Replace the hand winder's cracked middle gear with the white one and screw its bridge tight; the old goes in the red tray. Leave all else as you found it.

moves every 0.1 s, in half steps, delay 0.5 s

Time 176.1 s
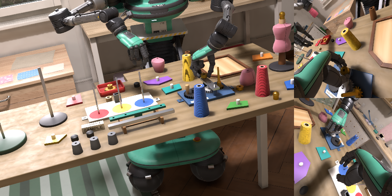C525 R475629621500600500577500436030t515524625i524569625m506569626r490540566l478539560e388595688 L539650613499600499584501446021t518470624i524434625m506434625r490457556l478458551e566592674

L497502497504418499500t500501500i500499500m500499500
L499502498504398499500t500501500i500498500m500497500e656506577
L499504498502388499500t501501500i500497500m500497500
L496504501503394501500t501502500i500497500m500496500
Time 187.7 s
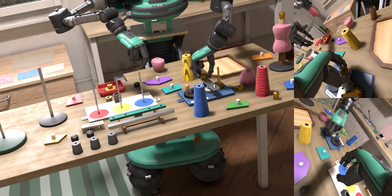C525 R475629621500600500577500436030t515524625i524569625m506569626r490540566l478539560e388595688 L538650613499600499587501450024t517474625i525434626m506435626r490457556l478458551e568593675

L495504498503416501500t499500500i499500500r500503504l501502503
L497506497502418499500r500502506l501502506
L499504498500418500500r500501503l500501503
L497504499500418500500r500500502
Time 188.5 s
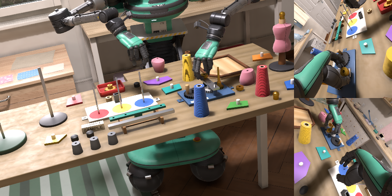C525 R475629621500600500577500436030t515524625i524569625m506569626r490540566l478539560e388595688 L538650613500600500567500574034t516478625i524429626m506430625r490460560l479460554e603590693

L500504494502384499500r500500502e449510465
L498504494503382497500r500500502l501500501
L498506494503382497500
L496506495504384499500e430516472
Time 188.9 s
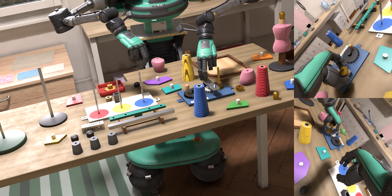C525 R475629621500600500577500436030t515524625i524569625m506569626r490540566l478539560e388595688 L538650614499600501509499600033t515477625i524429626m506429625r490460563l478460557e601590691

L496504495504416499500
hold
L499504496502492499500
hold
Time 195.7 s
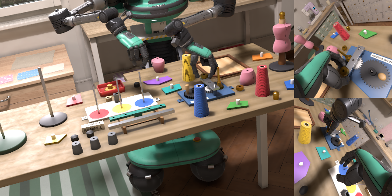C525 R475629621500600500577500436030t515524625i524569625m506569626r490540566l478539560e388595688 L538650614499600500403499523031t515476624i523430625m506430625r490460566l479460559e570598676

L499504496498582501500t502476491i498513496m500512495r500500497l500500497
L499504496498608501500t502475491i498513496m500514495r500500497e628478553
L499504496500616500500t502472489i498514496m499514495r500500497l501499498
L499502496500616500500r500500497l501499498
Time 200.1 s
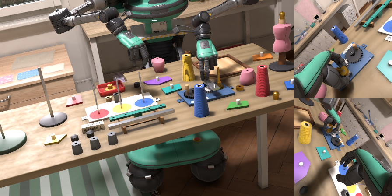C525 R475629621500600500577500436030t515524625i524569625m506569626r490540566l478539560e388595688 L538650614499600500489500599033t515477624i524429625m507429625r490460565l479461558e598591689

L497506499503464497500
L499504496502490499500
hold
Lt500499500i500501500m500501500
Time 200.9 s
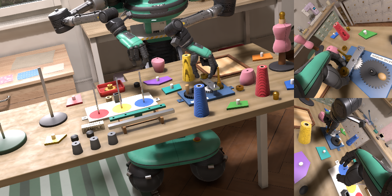C525 R475629621500600500577500436030t515524625i524569625m506569626r490540566l478539560e388595688 L538650614499600499403500522033t515477624i524429625m507429625r490460566l478461559e570597676

L496504495500506500500t501482495i499509498m499508497r500499498l501499498
L496504495500510500500t503466486i498516494m499515493r500500497
L498504494500540500500t504461481i497520492m499518491l501499497e573488520
L498502494500582500500t504465483m499516492r500500497
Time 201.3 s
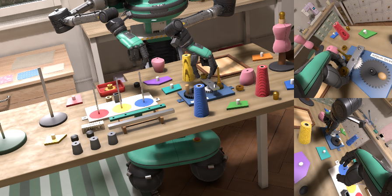C525 R475629621500600500577500436030t515524625i524569625m506569626r490540566l478539560e388595688 L538650614499600500403499523026t515473624i524433625m507433625r490460566l478461559e570597676

L499502496500608500500t505465484i497520493m500517493r500500497l500500498
L499502496498616501500t505467486i498519494m500516494r500500497l500500498e628478564
L499502496498616501500t504470488i498517495m500514495r500500497l500500498
L499502496500616500500t503474490i498514496m499512496r500500497l500499498
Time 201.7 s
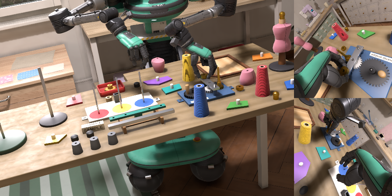C525 R475629621500600500577500436030t515524625i524569625m506569626r490540566l478539560e388595688 L538650614499600500404499528021t515470624i524434625m506435625r490459565l479461558e571597677

L497502497500610500500t502481494i499511497m500508497l500499498e589480568
L497502497499602503500t501487496i499508498m501506498r500499497l500499498e569472556
L497502497499594503500t501491498i500506499m501504499l500499498
L496502495499586503500t501492499i499505499m500503499
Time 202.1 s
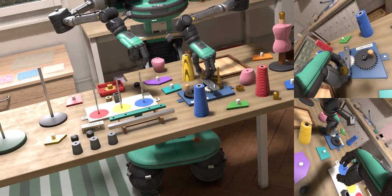C525 R475629621500600500577500436030t515524625i524569625m506569626r490540566l478539560e388595688 L538650614500600500445500584020t515470624i523435625m506435624r490460561l479460555e589594683

L496502495499582503500t501492498i499506498r499499499l500499499
L497502497498580501500t499490498
L497504497498578501500t497491497r499498499
L499504496498574501500t496488496i500505499m501506498e496514499
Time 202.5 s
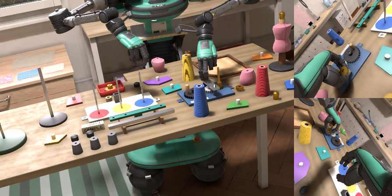C525 R475629621500600500577500436030t515524625i524569625m506569626r490540566l478539560e388595688 L538650614500600501531499595021t515471624i524434626m506435625r490459558l478459552e603589693

L500502494500566500500t496482494i500506498m500508497
L499502492500558500500t495479493i499508498m500510496
L499502492500550500500i499509497
L499502492500538500500t492480493i499508498
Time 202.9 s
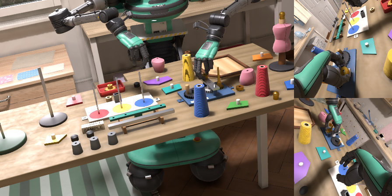C525 R475629621500600500577500436030t515524625i524569625m506569626r490540566l478539560e388595688 L538650614500600500574500567022t518472625i523436625m505435625r490458556l478458551e602590692

L500502494500520500500t490482494m500507497
Lt488484494i499507498m501506497
L499502492t488486496i499505499m501505498
Lt491489496i499503499m500505498
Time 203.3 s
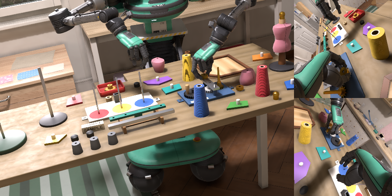C525 R475629621500600500577500436030t515524625i524569625m506569626r490540566l478539560e388595688 L538650614499600500597501524019t521470624i524437625m506436625r490457556l478458551e596594688

L498502490499506498500t493490497i499502499m500505498
L498502488499520498500t494491497i500501499m500504498
L498502488500530500500m500505498
L498504488500534500500t493486495i499504499m500507497
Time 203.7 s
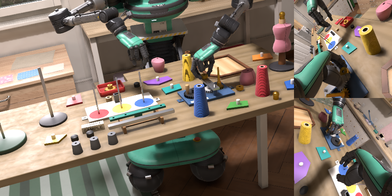C525 R475629621500600500577500436030t515524625i524569625m506569626r490540566l478539560e388595688 L538650614499600500600501507019t519470624i524437625m506435625r490457556l478458551e592595685

L498504488499530498500t494481493i499507498m499509496
L496502489499518498500t494476491i498509497m499512495
L496502489t494475490i498510497m499513495
Lt494474490i498511497
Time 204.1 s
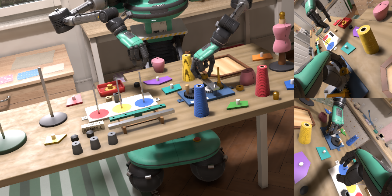C525 R475629621500600500577500436030t515524625i524569625m506569626r490540566l478539560e388595688 L538650614499600500600501500020t517471624i524437625m507434625r490457556l478458551e590595684

hold
Lt495485495i499506498m500508497
Lt499497499i500501499m500501499
Lt500501500i500499500m500499500
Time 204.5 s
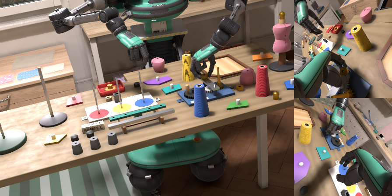C525 R475629621500600500577500436030t515524625i524569625m506569626r490540566l478539560e388595688 L539650614499600500598501481019t518470624i524437625m506435625r490457556l478458551e584595681

Lt499501500i500498500m500498500
Lt498501500i500498500m500498500
Lt498501500i500497500m500497500
Lt498502499i500497500m500497500
Lt498502499
Lt498501499
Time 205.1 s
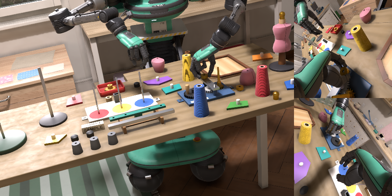C525 R475629621500600500577500436030t515524625i524569625m506569626r490540566l478539560e388595688 L538650614499600500598501481022t520472624i524436625m506434625r490457556l478458551e583595681

hold
hold
hold
L500496494t500500501
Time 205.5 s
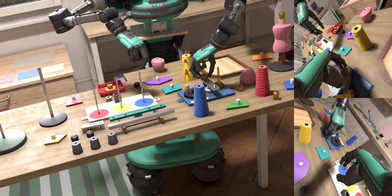C525 R475629621500600500577500436030t515524625i524569625m506569626r490540566l478539560e388595688 L538650613499600500598501480028t520475624i524433625m506431625r490457556l478458551e583595680

L500484494e535484515
L500466494t499501500i500499500m500499500r500501504l501502502
L501448496502498499500t498501500i500498500l500501503
L502440495502490499500r500502507l501502505
L511450490500476500500l500501503
L520468484500460500500i500499501r500499503
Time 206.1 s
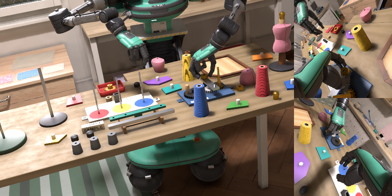C525 R475629621500600500577500436030t515524625i524569625m506569626r490540566l478539560e388595688 L538650613499600500598501480030t518476623i524432625m506430625r490457556l478458551e583594680

L527486481502446499500r500500502l500500502
L530498483502438499500t499501500r500500502e582488555
L532504482500436500500
L532504482501434502500r500500501l501500502
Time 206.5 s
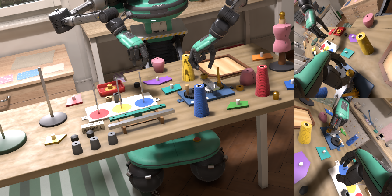C525 R475629621500600500577500436030t515524625i524569625m506569626r490540566l478539560e388595688 L539639613499600500599501484032t516477624i524430625m506429625r490459560l478459554e585589681

L531504480501434502500r500501501
L531504480502434499500
L530504483502434499500l500501501
L530504483500434500500e542480544
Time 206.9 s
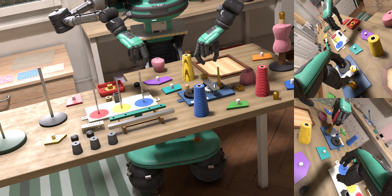C525 R475629621500600500577500436030t515524625i524569625m506569626r490540566l478539560e388595688 L545634610500600500596500527033t515477624i524429626m506429625r490459565l478460557e598586688

L531504480500434500500e536478540
L531502480500434500500
L532506482503434501500
L531504480503434501500
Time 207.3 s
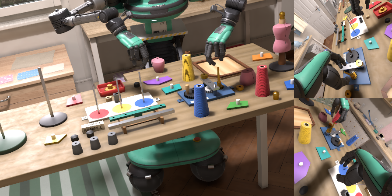C525 R475629621500600500577500436030t515524625i524569625m506569626r490540566l478539560e388595688 L552634607500600500577500564034t515478624i524429626m506429625r490460566l479460559e604585693

L529504481502434499500
L527508481501436497500
L527522481500442500500e507498508
L522540485500454500500
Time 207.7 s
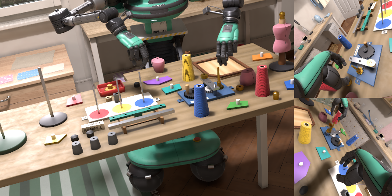C525 R475629621500600500577500436030t515524625i524569625m506569626r490540566l478539560e388595688 L559634604500600500537500593034t515478624i524429626m506429625r490460566l478461560e607581697

L513562489502470499500
L504574492502486499500
L501572496
L499558496
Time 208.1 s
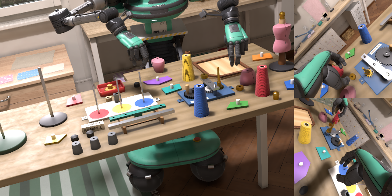C525 R475629621500600500577500436030t515524625i524569625m506569626r490540566l478539560e388595688 L566635601499600500490500599034t515478624i524429626m506429625r490460566l478461560e606580695

L497542497
L499526496
L499514496
hold
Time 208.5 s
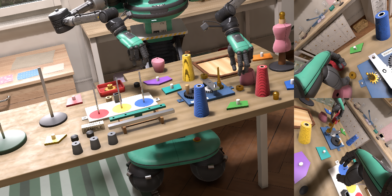C525 R475629621500600500577500436030t515524625i524569625m506569626r490540566l478539560e388595688 L570646600499600500466499594034t515478624i524429626m506429625r490460566l478461560e603583692

hold
L499502496
hold
hold
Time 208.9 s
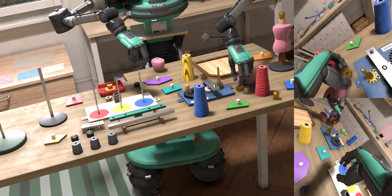C525 R475629621500600500577500436030t515524625i524569625m506569626r490540566l478539560e388595688 L570655600499600500466500594034t515478624i524429626m506429625r490460566l478461560e602587691

L501502497
hold
L499502496
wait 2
L499514498e523494521
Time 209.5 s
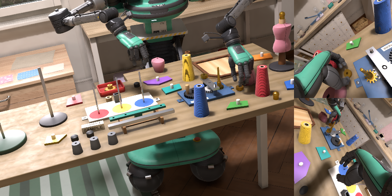C525 R475629621500600500577500436030t515524625i524569625m506569626r490540566l478539560e388595688 L570655600499600500466500594034t515478624i524429626m506429625r490460566l478461560e602588691

L503526501
L502530499500498500500
L501528497
L499524496
L499520496
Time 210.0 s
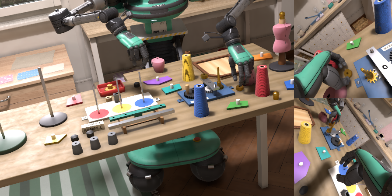C525 R475629621500600500577500436030t515524625i524569625m506569626r490540566l478539560e388595688 L570655600499600500466500594034t515478624i524429626m506429625r490460566l478461560e602587692

hold
L499506496
hold
hold
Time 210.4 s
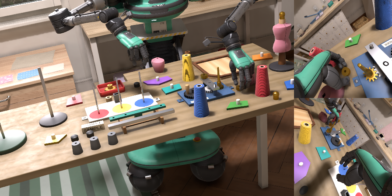C525 R475629621500600500577500436030t515524625i524569625m506569626r490540566l478539560e388595688 L570660600499600500466500594034t515478624i524429626m506429625r490460566l478461560e601589692

hold
Lt500498501i500504500m500502501
Lt500496501i500507500m500504501
Lt500496500m500504500
Li500502500m500502500
Lt500491498i499505499m500505499r500500499l501500499
Lt501482495i498509497m500508497r500500497l501500497
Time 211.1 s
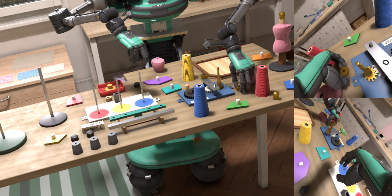C525 R475629621500600500577500436030t515524625i524569625m506569626r490540566l478539560e388595688 L570662600499600500466500594034t515478624i524429626m506429625r490460566l478461560e601590691

L499502496t501485496m500507497
L499494496t502485496i499509497m500507497r500500497l501500497
L499482496t502483495i499509497m500507497r500500497l501499497
L499474496t502482495m499508497
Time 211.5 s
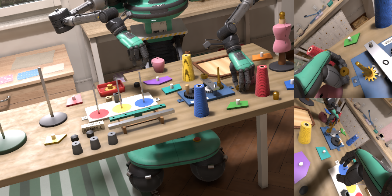C525 R475629621500600500577500436030t515524625i524569625m506569626r490540566l478539560e388595688 L570662600499600500466500594026t515474624i524435626m506433625r490460566l478461560e601590691

L497474497r500500497l500500498
L499480496t502481494i499509497r500499497l500500498
L499488496i498510497l500500498
L499494496
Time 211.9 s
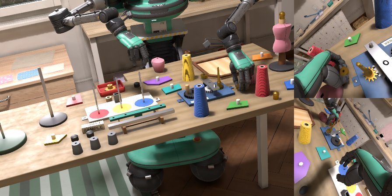C525 R475629621500600500577500436030t515524625i524569625m506569626r490540566l478539560e388595688 L570661600499600500466500594021t515472624i524436625m506435625r490460562l479461556e601589692

Li498509497r500499498l500499499
Lt501483495l500499499
hold
Lr500499499l500499499
